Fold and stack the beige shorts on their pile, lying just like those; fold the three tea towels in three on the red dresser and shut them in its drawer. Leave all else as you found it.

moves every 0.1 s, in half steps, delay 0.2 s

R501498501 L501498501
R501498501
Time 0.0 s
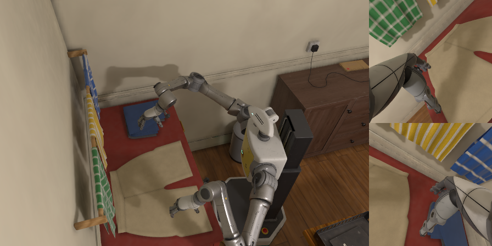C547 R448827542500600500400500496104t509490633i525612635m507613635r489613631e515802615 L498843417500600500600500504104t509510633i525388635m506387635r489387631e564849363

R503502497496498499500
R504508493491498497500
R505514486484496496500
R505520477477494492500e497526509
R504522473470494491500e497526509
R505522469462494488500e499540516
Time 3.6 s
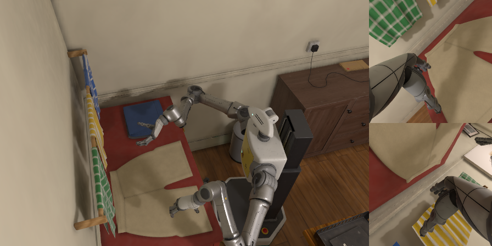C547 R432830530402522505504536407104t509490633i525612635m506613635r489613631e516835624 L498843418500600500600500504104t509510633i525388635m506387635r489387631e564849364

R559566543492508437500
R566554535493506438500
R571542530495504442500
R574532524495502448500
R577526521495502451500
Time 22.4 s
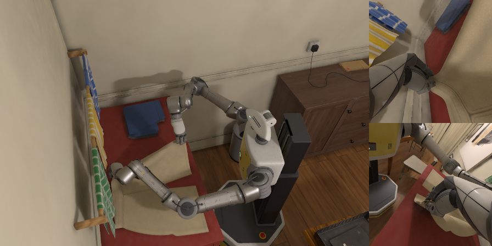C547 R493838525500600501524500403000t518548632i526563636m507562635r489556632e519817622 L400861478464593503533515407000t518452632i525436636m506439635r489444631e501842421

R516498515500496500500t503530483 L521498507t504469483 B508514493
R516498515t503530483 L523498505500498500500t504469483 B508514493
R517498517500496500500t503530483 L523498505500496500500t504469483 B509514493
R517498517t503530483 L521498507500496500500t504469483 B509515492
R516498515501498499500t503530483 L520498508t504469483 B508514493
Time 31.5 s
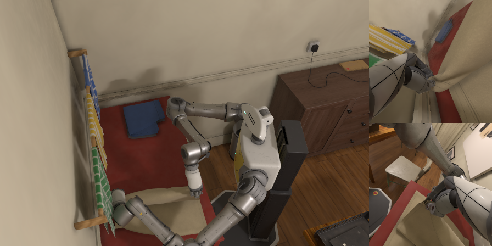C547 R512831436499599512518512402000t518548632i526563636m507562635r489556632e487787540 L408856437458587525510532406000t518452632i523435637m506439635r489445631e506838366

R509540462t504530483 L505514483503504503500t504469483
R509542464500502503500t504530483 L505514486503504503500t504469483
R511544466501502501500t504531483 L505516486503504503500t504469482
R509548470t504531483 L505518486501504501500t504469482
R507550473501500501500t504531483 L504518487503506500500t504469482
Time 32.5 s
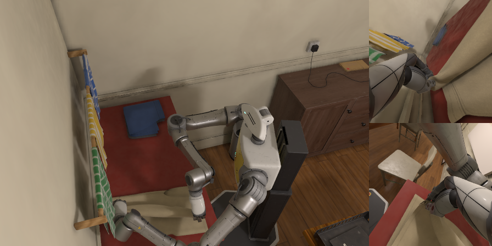C547 R516855418498599516515516402000t518548632i524564636m507562635r489556632e488800520 L409865429457584533500536407000t518452632i523435637m506439635r489445631e510844364

R503546494t504531483 L503516497t504469483
R503538497t504531483 L501514499501502501500t504469483
R503530500501500501500t504531483 L501510501501504501500t504469483
R503522500t504531483 L501508501t504469483
R503514500t504531483 L503504500t504469483
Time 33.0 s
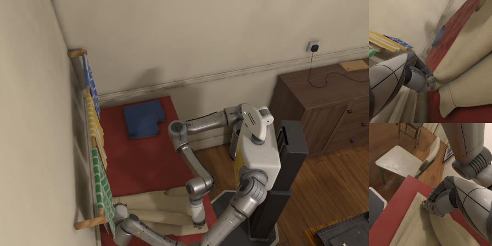C547 R516868415498599517514517402000t518547632i523564636m507562635r489556632e489809516 L410871427457583536497538408000t518452632i523435637m506439635r489445631e511846365

Rt504531483 Lt504469483
R503498503t504531483 Lt504469482
Rt504531483 Lt504469482
Rt504531483 Lt504469483
Rt504531483 Lt504469483
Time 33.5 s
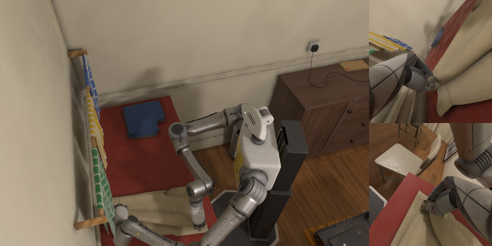C547 R516872415498598518514518403000t518547632i523564636m507562635r489556632e490811515 L410872427457583537496539408000t518452632i523434637m506439635r489445631e511847366

Rt504531483 Lt504469483
R502498504t504531483 L500496503t504469483
Rt504531483 Lt504469483
Rt504531483 L502498504t504469482
R503500503t504531483 Lt504469482
Rt504531483 Lt504469483
Rt504531483 Lt504469483
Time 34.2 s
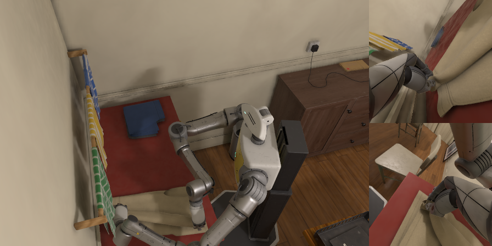C547 R516872416497598517514518403000t518547632i523564636m507562635r489556632e490811516 L409872428458583537496539408000t518452632i523434637m506439635r489445631e511847366

Rt504531483 Lt504469483
Rt504531483 Lt504469483
R503494503t504531483 L501496501t504469482
R502488504t504531483 L502494504t504469482
R500480508t504531483e496484510 L502490504t504469483
R500472514497500500500t504531483e495480514 L502488507499498499500t504469483
R499462518t504531483 L500484508497496500500t504469483
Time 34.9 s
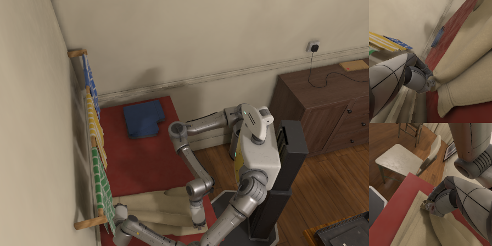C547 R516871416497598517514518403000t518547632i523564636m507562635r489556632e490810516 L409872428458583537496539408000t518452632i523434637m506439635r489445631e511847366

R499454524t504531483 L500480511t504469482
R496446530499500499500t504531483 L500478514497498500500t504469482
R495442534497498500500t504531483 L500478517497496500500t504469482
R494440535497498500500t504531483 L499476518497496500500t504469483
R495442537499498499500t504531483 L500476520497496500500t504469483e489484500
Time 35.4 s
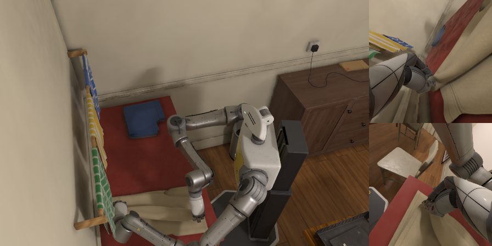C547 R515859422498599515514515402000t518547632i523564636m507562635r489556632e488803522 L409868430457584534498537407000t518452632i523435637m506439635r489445631e510845366

R495446540499498499500t504531483 L499478518497496500500t504469482
R494448541499498499500t504531483 L500480520497496500500t504469482
R494450544497498500500t504531483 L499480521497496500500t504469482
R494454544t504531483 L499480521496498502500t504469482
R495456545499500499500t504531483 L499480521494496500500t504469482
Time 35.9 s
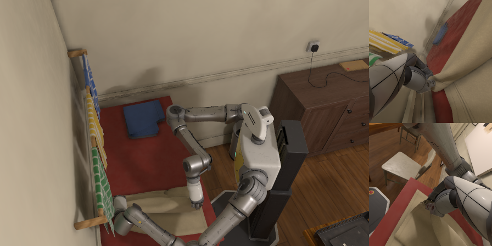C547 R513845432498599512516512402000t518548632i523564636m507562635r489556632e486795534 L408862435456585530502534406000t518452632i523435637m506439635r489445631e508842365

R492458545497498497500t504531483 L499482521496496499500t504469482
R493460548t504531483 L498482526496494499500t504469482
R493462551497498500500t504531483 L496482527496494499500t504469482
R493462554497498500500t504531483 L498482528494494497500t504469482
R493464557499498499500t504531483 L498482531494492497500t504469482
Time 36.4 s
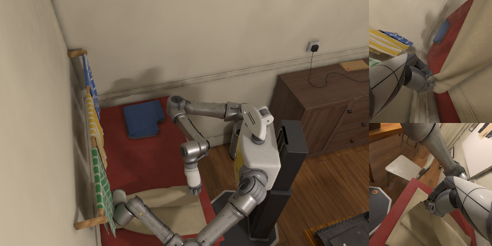C547 R510833444498600509518509402000t518548632i523564636m507562635r489556632e487790548 L407858440456587524506530405000t518452632i523435637m506439635r489445631e505839367

R491466558499498499500t504531483 L496482533494492497500t504469482
R491468561497498500500t504531483 L496482533494492497500t504469482
R490470562497500500500t504531483 L496486533493492499500t504469482
R491472564497498497500t504531483 L498488534493494499500t504469482
R491478564497498497500t504531483 L496490533494494497500t504469482
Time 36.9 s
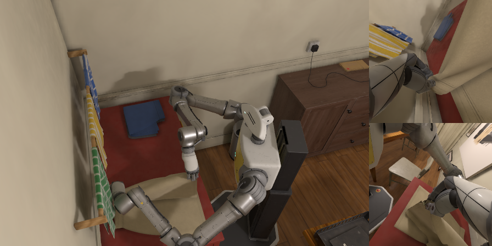C547 R507825459498600506519506402000t518548632i523564636m507562635r489556632e490787565 L405854448458589517514525404000t518452632i523435637m506439635r489445631e501836371

R490482562t504531483 L495492534494492497500t504469482
R490486562499500499500t504531483 L495494531494492497500t504469482
R490488562497500500500t504531483e532504562 L496496530493494499500t504469482
R490492562497500500500t504531483e535504561 L496496530493494499500t504469482
R491494558t504531483 L498498528493494499500t504469482
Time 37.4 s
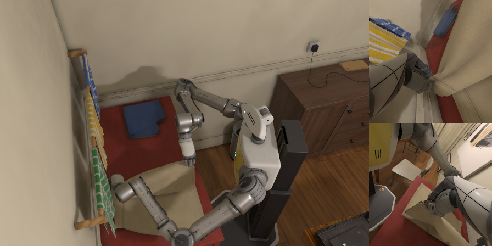C547 R504820476499600502520502402000t518548632i523564636m507562635r489556632e497787582 L404853456459591509521519404000t518452632i523435637m506439635r489445631e496834378

R494496550499500499500t504531483 L498498523494494500500t504469482
R495496540t504531483 L498498517t504469482
R496496527t504531483 L499498513497498500500t504469482
R498496517500500500500t504531483 L500498508t504469482
R502498510t504531483 L502498504500498500500t504469482
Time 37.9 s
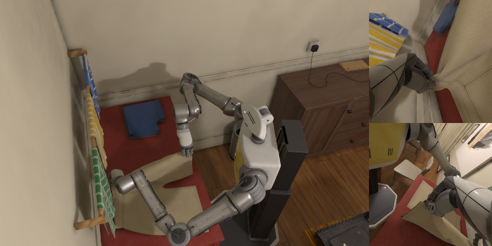C547 R502819490500600500520500402000t518548632i523564636m507562635r489556632e506788596 L402853462460592503525514404000t518452632i523435637m506439635r489445631e493833383

Rt504531483 Lt504469482
Rt504531483 Lt504469482
Rt504531483 Lt504469482
Rt504531483 Lt504469482
R501498501t504531483 Lt504469482
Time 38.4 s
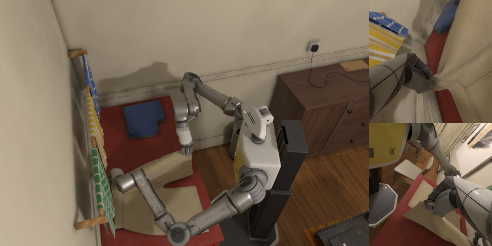C547 R501819491500600500521500402000t518548632i523564636m507562635r489556632e508789599 L402853463460592502526513404000t518452632i523435637m506439635r489445631e492833384

Rt504531483 Lt504469482
R503498500t504531483 Lt504469482
Rt504531483 Lt504469482
Rt504531483 Lt504469482
Rt504531483 Lt504469482
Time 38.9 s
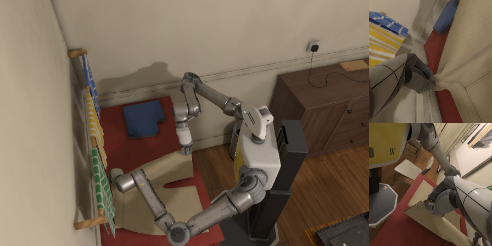C547 R501819491500600500521500402000t518548632i523564636m507562635r489556632e508789599 L402853463460592502526513404000t518452632i523435637m506439635r489445631e492833384

Rt504531483 Lt504469482
Rt504531483 Lt504469482
Rt504531483 Lt504469482
Rt504531483 Lt504469482
Rt504531483 Lt504469482
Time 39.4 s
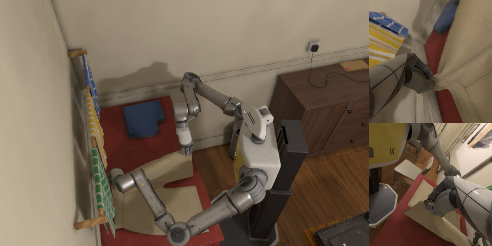C547 R501819491500600500521500402000t518548632i523564636m507562635r489556632e507789599 L402853463460592502526513404000t518452632i523435637m506439635r489445631e492833384

Rt504531483 Lt504469482
Rt504531483 Lt504469482
Rt504531483 Lt504469482
Rt504531483 L501498499t504469482
R504498496t504531483 L503500497t504469482
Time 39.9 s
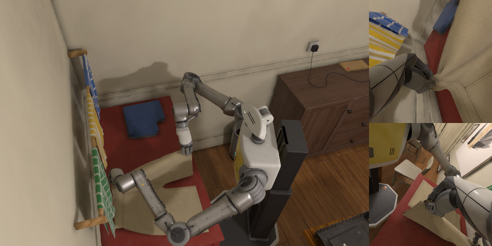C547 R501819491500600500521500402000t518548632i523564636m507562635r489556632e507789599 L402853463460592502526513404000t518452632i523435637m506439635r489445631e492833384

R504500490t504531483 L503500494500502500500t504469482
R507504481501500501500t504531483 L504500490501504501500t504469482
R508506474503500500500t504531483 L504502487504504501500t504469482
R509508464503500500500t504531483 L504506482506504503500t504469482
R510510457503502503500t504531483 L505508477506506503500t504469482
